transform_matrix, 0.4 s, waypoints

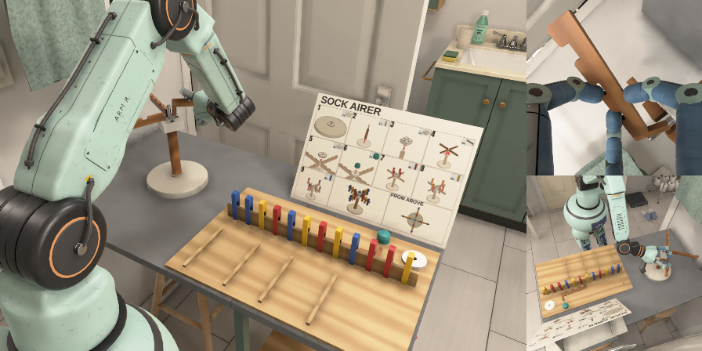R 672 -27 1061, 78 57 -27, -63 70 -33, 23, tips 0 -21 132, 17 9 132, -16 9 132. Base. Camera -402 -337 1540, 83 10 -55, 12 -99 0
matrix: -0.006 -0.631 0.775 0.672 -0.427 0.703 0.569 -0.027 -0.904 -0.328 -0.274 1.061; gripper: 0.023; thumb: 0.000 -0.021 0.132; index: 0.017 0.009 0.132; middle: -0.016 0.009 0.132
base: 0.000 0.000 0.000

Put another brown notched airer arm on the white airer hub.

matrix: -0.006 -0.630 0.776 0.680 -0.427 0.703 0.568 -0.026 -0.904 -0.328 -0.273 1.056; gripper: 0.008; thumb: 0.000 -0.017 0.130; index: 0.008 0.005 0.127; middle: -0.010 0.006 0.129
